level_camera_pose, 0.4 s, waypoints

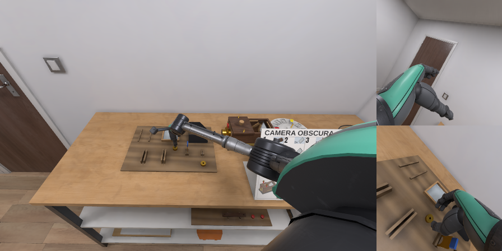R -70 598 559, 1 100 -1, -25 2 97, 34, tips 15 22 125, 24 71 125, 6 71 125, -10 40 66, -22 39 60. L -587 -14 16, 27 15 95, 85 43 -31, 96, tips 15 12 123, 21 -106 124, 4 -106 125, -13 -107 122, -28 -104 102. Base. Head -30 41. Camera 668, 0 66 75, 100 0 0
R483650390501600499475502597034t500500500i500500500m500500500r500500500l500500500 L353497254527515595585543469096t500500500i500500500m500500500r500500500l500500500 B500500500 E500500

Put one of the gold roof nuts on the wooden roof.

R483652389501600499475501597035t500499500i500501500 E501499
